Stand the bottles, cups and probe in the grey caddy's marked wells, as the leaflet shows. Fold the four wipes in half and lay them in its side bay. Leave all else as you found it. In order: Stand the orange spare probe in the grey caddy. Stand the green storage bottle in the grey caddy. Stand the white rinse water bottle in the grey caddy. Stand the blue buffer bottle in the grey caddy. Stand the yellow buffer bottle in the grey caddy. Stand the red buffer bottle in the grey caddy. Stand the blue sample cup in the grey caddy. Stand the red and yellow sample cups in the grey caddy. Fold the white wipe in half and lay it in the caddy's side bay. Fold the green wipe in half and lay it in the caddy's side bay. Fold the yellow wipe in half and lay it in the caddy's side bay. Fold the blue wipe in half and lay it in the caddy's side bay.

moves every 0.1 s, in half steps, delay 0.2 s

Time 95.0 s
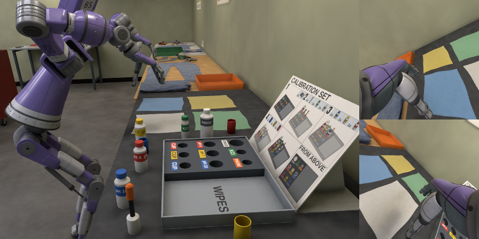C521 R465564534500600500592500539096t515488623i521606624m504606625r487607622e382498484 L452553631500600500408500461096t515512623i521394624m504394625r487393622e395516688

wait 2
B500498499
B500495498
B500491497
B499489496
B499486495
B499484494
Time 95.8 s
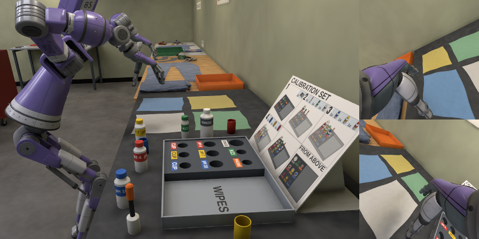C521 R465564532500600500592500539096t515488623i521606624m504606625r487607622e383498482 L453553629500600500408500461096t515512623i521394624m504394625r487393622e397516686

B500482493
B499480492
B499477491
B499475491
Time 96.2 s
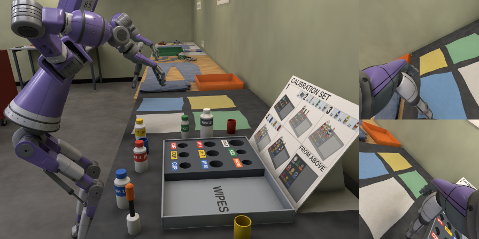C521 R466564525500600500593500537096t515488623i521606624m504606625r487607622e383498476 L456553622500600500407500463096t515512623i521394624m504394625r487393622e400516680

B499473490
B499470489
B499468488
B498466487
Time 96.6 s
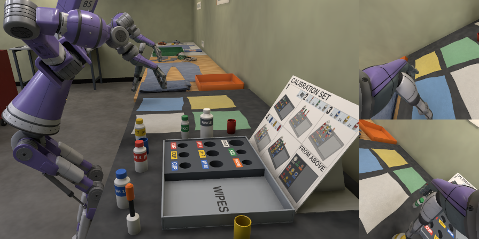C521 R468564512500600500594500535096t515488623i521606624m504606625r487607622e384498465 L460553609500600500406500465096t515512623i521394624m504394625r487393622e406516669

B498466487
B498464486
B498463486
B498461485
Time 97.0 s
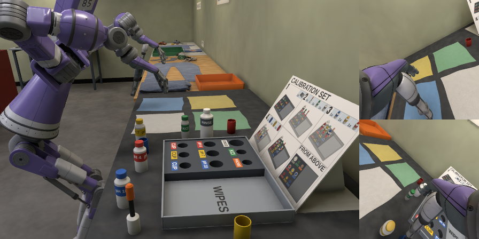C521 R470564494500600500595500531096t515488623i521606624m504606625r487607622e384498451 L466553592500600500405500469096t515512623i521394624m504394625r487393622e414516654

B498460485
B498458484
B498458484
B498458484
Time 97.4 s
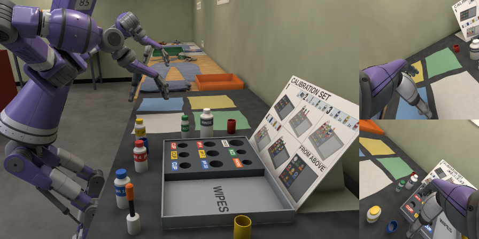C521 R472564474500600500596500527096t515488623i521606624m504606625r487607622e383498435 L471553572500600500404500473096t515512623i521394624m504394625r487393622e422516636

B498458484
B498457484
B498457484
B498457484
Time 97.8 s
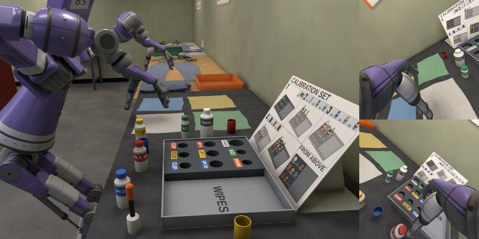C521 R472564453500600500597500523096t515488623i521606624m504606625r487607622e382498417 L476553550500600500403500477096t515512623i521394624m504394625r487393622e430516616

B498457484
B498458484
B498460484
B498460485
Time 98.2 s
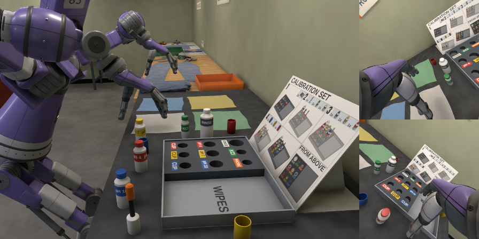C521 R472564430500600500598500518096t515488623i521606624m504606625r487607622e381498399 L481553527500600500402500482096t515512623i521394624m504394625r487393622e437516595

B498460485
B498462486
B498463486
B499464486
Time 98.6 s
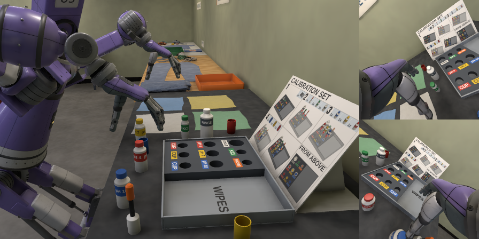C521 R471564409500600500599500514096t515488623i521606624m504606625r487607622e378498382 L484553506500600500401500486096t515512623i521394624m504394625r487393622e443516576

B499466487
B499467487
B498470489
B498472489
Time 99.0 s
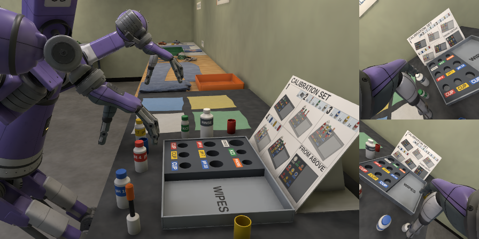C521 R469564391500600500599500510096t515488623i521606624m504606625r487607622e375498367 L485553487500600500401500490096t515512623i521394624m504394625r487393622e448516558

B499473490
B499475491
B499479492
B499481493
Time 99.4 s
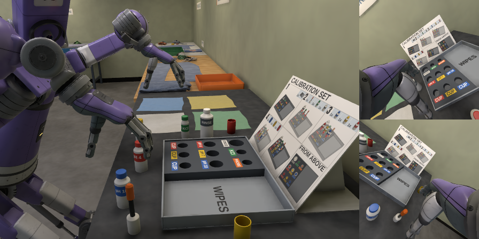C521 R466564376500600500600500507096t515488623i521606624m504606625r487607622e372498355 L486553471500600500400500493096t515512623i521394624m504394625r487393622e451516544

B500483493
B500485494
B500488495
B499491497
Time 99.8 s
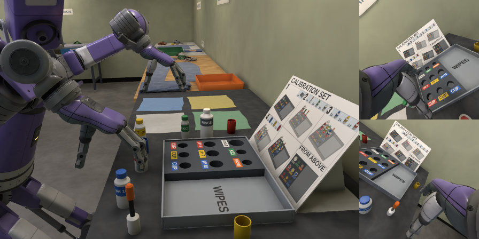C521 R465564366500600500600500505096t515488623i521606624m504606625r487607622e370498347 L486553461500600500400500495096t515512623i521394624m504394625r487393622e453516534

B499494498
B500496499
hold
hold
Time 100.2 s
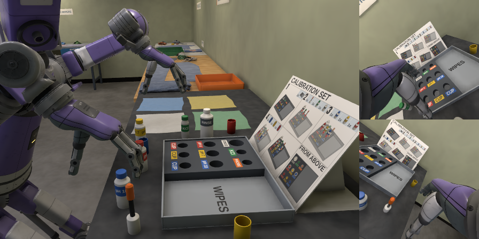C521 R464564360500600500600500504096t515488623i521606624m504606625r487607622e369498343 L487553455500600500400500496096t515512623i521394624m504394625r487393622e454516529

hold
hold
hold
hold
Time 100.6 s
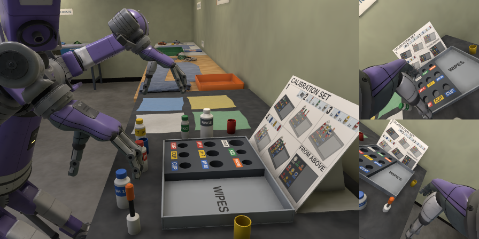C521 R464564360500600500600500504096t515488623i521606624m504606625r487607622e369498342 L487553455500600500400500496096t515512623i521394624m504394625r487393622e454516528

hold
hold
Ri501500500m501500500r500484501
Ri502500500r500456492
Ri502500500m502500500r502438465
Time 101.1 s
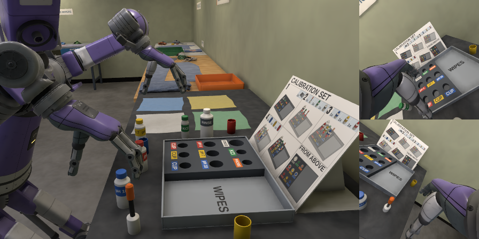C521 R464564360500600500600500504096t515488623i521606624m504606625r487606622e369498342 L487553455500600500400500496096t515512623i521394624m504394625r487393622e454516528

Rr503453448
Rr502479458
hold
Rr500499493
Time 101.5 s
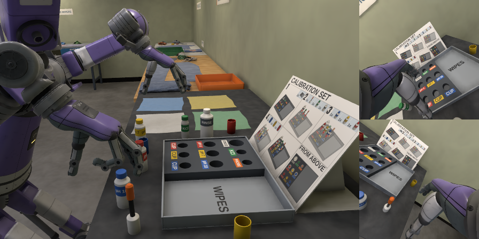C521 R464564360500600500600500504096t515488623i523606624m506606625r490541580e369498342 L487553455500600500400500496096t515512623i521394624m504394625r487393622e454516528

Rt500501500i501495501m500498500r500500496
R501502504500498500500t500507501i501490501m500493500
R503506508500496500500t500511501i500486501m500488500
R505512516500490500500t500514501i500488500m500488500
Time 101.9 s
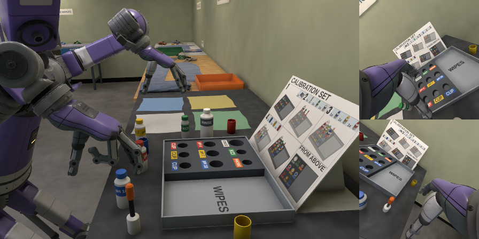C521 R464564360500600500600500504096t515489623i524602625m506605625r490540567e369498342 L487553455500600500400500496096t515512623i521394624m504394625r487393622e454516528

R507516522500484500500t500513500i500489500m500488500
R509522533500478500500t500512500i500489500m500488500
R511528539500476500500t500513500i500490500m500488500
R512532543500474500500t500506500i500495500m500490500
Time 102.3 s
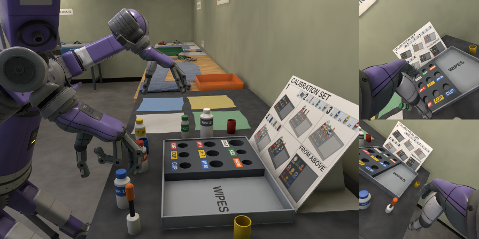C521 R465567363500600500599500512068t515505624i524586626m506590625r490540567e371500341 L487553455500600500400500496096t515512623i521394624m504394625r487393622e454516528

R512530543500472500500t500504500i500497500m500495500
R511530542500472500500t500499500m500499500r500500499
R510530537502472499500t501511499i499493499m500495499r500501498
R510530530502476499500t500502500i500499500m500499500r500500499
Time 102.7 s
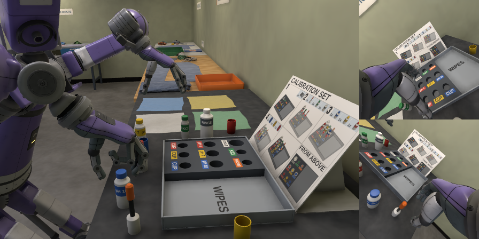C521 R468573372500600500595500531050t515513624i524579626m506579625r490540567e378504336 L487553455500600500400500496096t515512623i521394624m504394625r487393622e454516528

R508526521500480500500t500509499i500496499m500495499r500500499
R505526516t499497500i501503500m500502500r500500501
R504528512500496500500
R502530509
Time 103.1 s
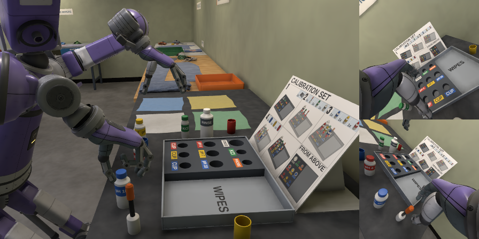C521 R469579378500600500589500545040t515520624i524575625m506575625r490540565e385511332 L487553455500600500400500496096t515512623i521394624m504394625r487393622e454516528

R502530506
R501530504
R500530503
R500524500
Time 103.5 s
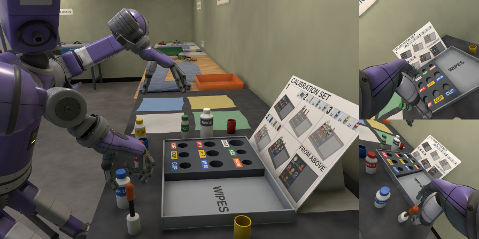C521 R470585379500600500589500546046t515516624i524577625m506578625r490540566e388513331 L487553455500600500400500496096t515512623i521394624m504394625r487393622e454516528

R500518500
R500510500
hold
hold
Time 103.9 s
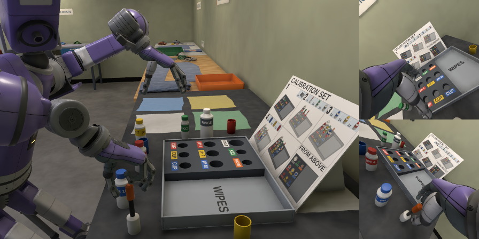C521 R470589380500600500589500546046t515516624i524577625m506578625r490540566e390515330 L487553455500600500400500496096t515512623i521394624m504394625r487393622e454516528

Rt500502500i500499500m500499500
Rt500505500i500496500m500496500
hold
Rt500504500i500496500m500496500
Rt500503500i500496500m500496500
Rt500503500i500496500m500496500
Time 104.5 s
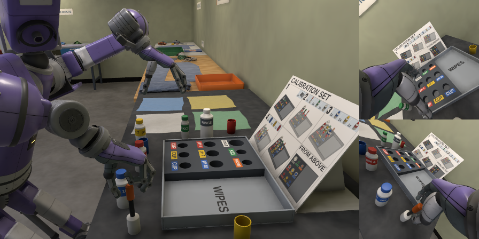C521 R470590380500600500589500546039t515520624i524574625m506575625r490540566e390515330 L487553455500600500400500496096t515512623i521394624m504394625r487393622e454516528

Rt500503500i500496500m500496500
Rt500503500i500496500m500496500
Rt500503500i500496500m500496500
Rt500503500i500496500m500496500
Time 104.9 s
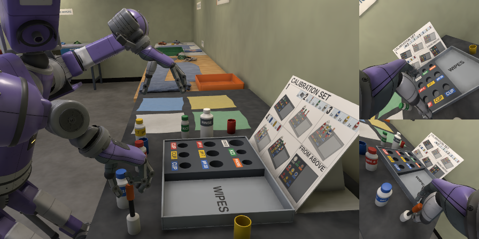C521 R470590380500600500589500546032t515523624i524570625m506571625r490540566e390515330 L487553455500600500400500496096t515512623i521394624m504394625r487393622e454516528

Rt500503500i500496500m500496500
Rt500504500i500496500m500496500
Rt500504500i500496500m500496500
Rt500504500i500496500m500496500
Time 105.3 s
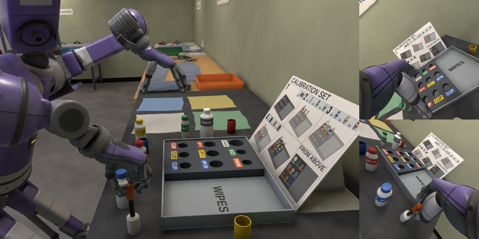C521 R470590380500600500589500546023t515527624i524565625m506565625r490540566e390515330 L487553455500600500400500496096t515512623i521394624m504394625r487393622e454516528

Rt500504500i500496500m500496500
Rt500504500i500496500m500496500
Rt500499500i500496500m500496500
Ri499495500m500501500
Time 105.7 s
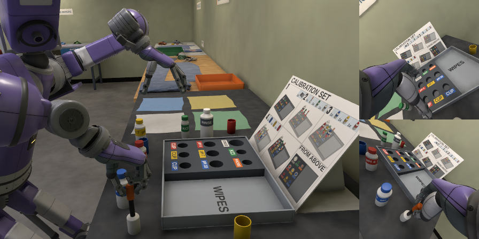C521 R470590380500600500589500546014t515531624i524560625m506561625r490540566e390515330 L487553455500600500400500496096t515512623i521394624m504394625r487393622e454516528

Ri499495500
Rt500503500i499499500m500499500
Rt501509498i499498499m500495499r500500499
Rt501510498r500500497
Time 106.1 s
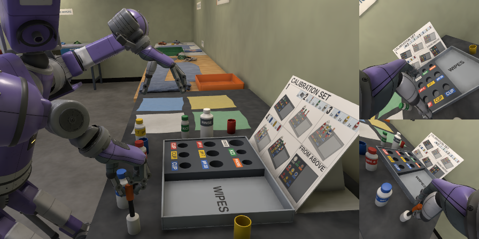C521 R470590380500600500589500546013t515530624i524555626m506560625r490540566e390515330 L487553455500600500400500496096t515512623i521394624m504394625r487393622e454516528

Rt501510497i500497498m500495498
Rt500511497i499496498m500494497r500500497
Rt500511497i499495498r500500497
Ri499496499m500493497
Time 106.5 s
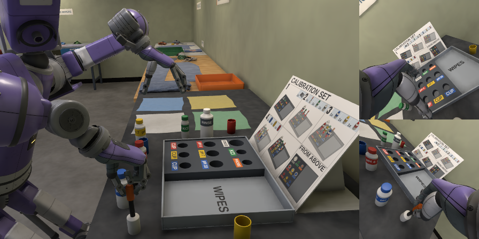C521 R470590380500600500589500546010t516532624i523555625m506559626r490541564e390515330 L487553455500600500400500496096t515512623i521394624m504394625r487393622e454516528

Rr500500497
Rr500501497
hold
Rr500501497 Li501500500m501500500r500516501
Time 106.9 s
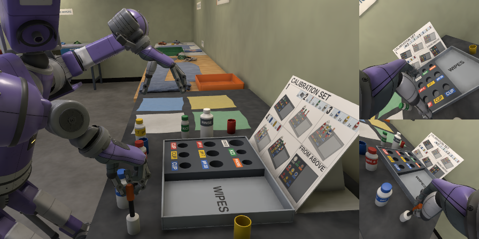C521 R470590380500600500589500546009t516533624i523555625m506559625r490541560e390515330 L487553455500600500400500496096t515512623i521394624m504394625r487393622e454516528

Li502500500r500544493
Li502500500m502500500r502562465
Rr500501499 Lr503548448
Lr502519457
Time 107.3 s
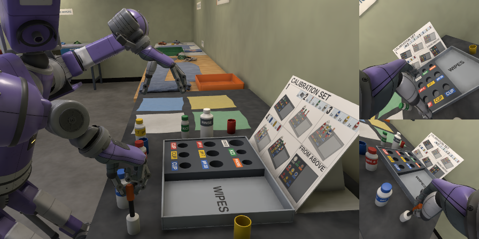C521 R470590380500600500589500546009t516533624i523555625m506559625r490542557e390515330 L487553455500600500400500496096t515512623i522395624m505394625r487413622e454516528

Lr501504481
Lr500501493
Lr500501496
Re496510495
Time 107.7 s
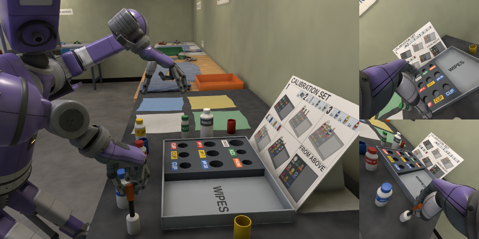C521 R470590380500600500589500546009t516533624i523555625m506559625r490543556e390515330 L487553455500600500400500496096t515512623i523394624m506394625r490459571e454516528

R499500498e492530489
Re492546486
Re492548486
Re493546488
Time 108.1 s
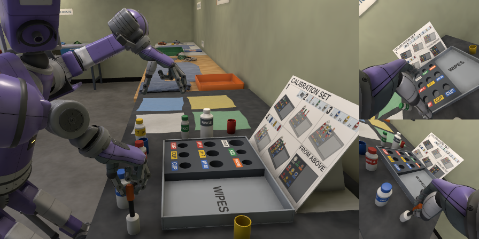C521 R470590380500600500589500546009t516533624i523555625m506559625r490543556e389517329 L487553455500600500400500496096t515512623i523394624m506394625r490460567e454516528

Re496538491
R501498502e497530492 Lt500497501i501506501m500503500
R501492502e499520496 L501502504t500491501i501512501m500509500
R500480500t499511497i500497499 L503502508t500488501i500514501m500512500
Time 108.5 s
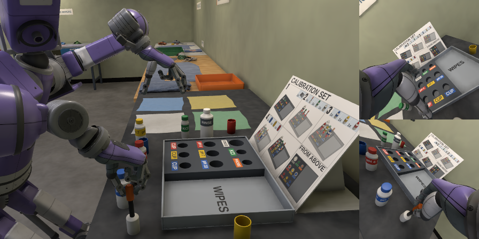C521 R470590379500600500589500546009t515533624i523555625m506559625r490543556e388526326 L487553455500600500400500496096t515512623i523394624m506394625r490460567e454516528

R500464500 L503504510t500488500i500512500m500512500
R500450500 L504504512500498500500t500489500i500511500m500512500
R502444503 L505506516t500487500i500511500m500512500
R508442507 L507508522500498500500t500487500i500505500m500512500
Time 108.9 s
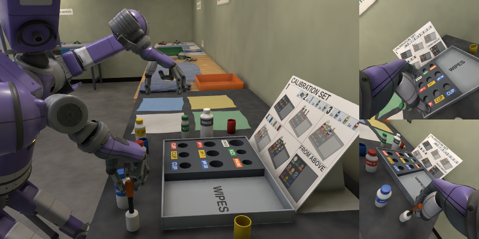C521 R470586380500600500589500546009t515533624i524554625m506559626r490543556e387528326 L487553456500600500400500496077t515500624i524410626m506406625r490460567e454517530

R519448513i499498499m499492496 L509510528500498500500t500495500i500505500m500505500
R531458522 L511512534500496500500t500497500i500503500m500505500
R545470534500502500500 L513514538500496500500t500497500m500502500r500500499
R558484542500504500500 L512514541500496500500t501483498i499508499m500509498r500500498
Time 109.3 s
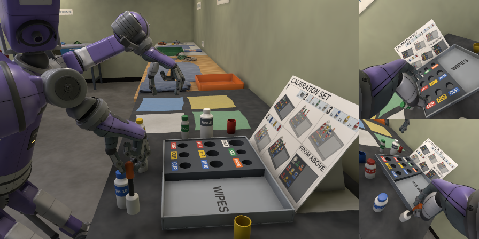C521 R471574381500600500589500546009t515533624i524554625m506559626r490543556e390531326 L488555460500600500400500495052t515487624i524419626m506419625r490460567e453519533

R571494552500506500500 L514514542500496500500t500499500i500501500m500501500r500499500
R580498561500506500500t500513496i499497499m500491496 L513516545500496500500t500502500
R583500565499506498500t500515495i499496499m500490496e626544566 L513516545500496500500t499507501r500500501
R584500567t499513496i499497499m500491496e606520563 L513516545500496500500e479510533
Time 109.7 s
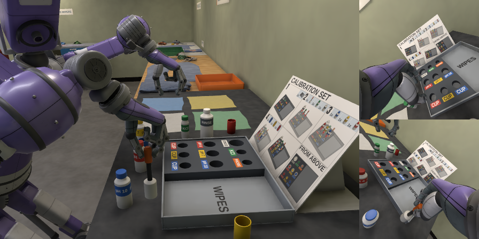C521 R482570389500600501590500544009t515533624i524554625m505559625r490543556e414554329 L491557468500600500400500492037t516477624i523426625m506425624r490460565e450522540

R583500565499504498500t500514495i499496498m500490495e593512566 L513514545500496500500
R583500563499506498500t500515495e585506569 L513514545500496500500
R583502563499506498500 L513516545500496500500
R582502564499506498500 L514516542500496500500
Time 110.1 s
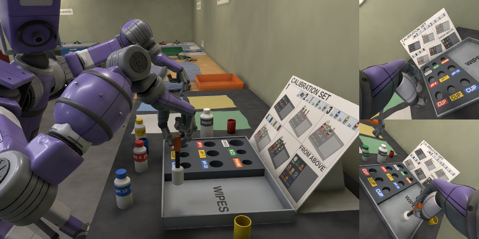C521 R499570402500600501591500541008t515533624i523554625m506559625r490543556e437561343 L494561477500600500401500489047t515484625i524423626m506422625r490460566e446524546

R583500563 L514514542500496500500
R585500564500504497500 L513516545500496500500
R582500561500506497500 L513516545500496500500
R583500563500506497500 L513514545500496500500
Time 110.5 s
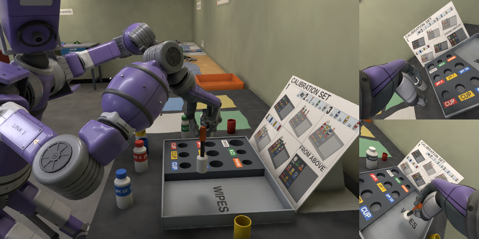C521 R514570414499600500593501537008t515533624i523554624m506559625r490543556e452561358 L496563485500600500401500487047t515484625i524423626m506422625r490460566e442528552

R585502561499506498500 L513516545500496500500
R583502563 L513516545500496500500
R577502557499504496500 L514516542500496500500
R568500549499504496500 L514514542502496499500
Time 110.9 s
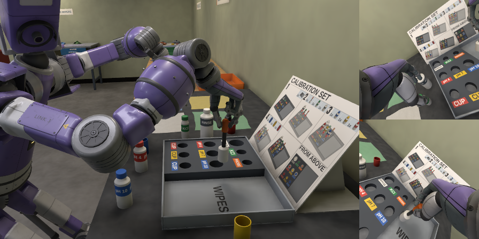C521 R532570428499600500594501534008t515533624i523554624m506559625r490543556e462557375 L499567495500600500401500484047t515484625i524423626m506422625r490460566e438531557

R556502538500506497500 L511512539502496499500e480506517
R544506530 L511510534e484500512
R533514521 L509510528500498500500
R524518512 L507510522500498500500
